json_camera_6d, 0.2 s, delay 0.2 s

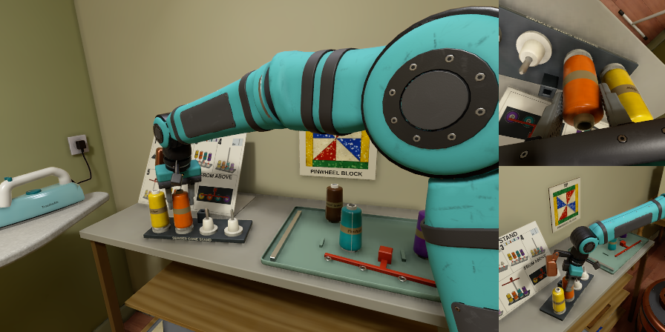R -194 105 756, -7 86 51, -91 16 -39, 47. Camera 379, -6 -97 -25
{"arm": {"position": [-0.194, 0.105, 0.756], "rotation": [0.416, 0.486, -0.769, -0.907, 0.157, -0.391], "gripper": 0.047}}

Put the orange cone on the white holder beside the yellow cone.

{"arm": {"position": [-0.194, 0.106, 0.756], "rotation": [0.415, 0.486, -0.769, -0.907, 0.158, -0.390], "gripper": 0.058}}
